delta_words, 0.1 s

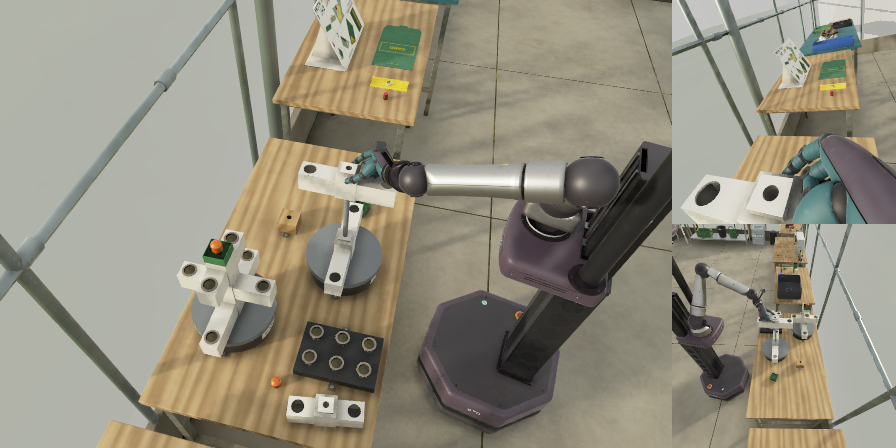R 61 894 904, -74 65 18, 25 2 97, 35, tips 15 12 125, 14 80 126, 6 45 63, -10 43 56, -22 41 51. Base. Camera 1359, 2 78 63, 100 -2 0

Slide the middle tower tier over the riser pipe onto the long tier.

R down 46 tipaway 0 close 15t502519498i502481497m500500500r500500500l501499501 B500500500
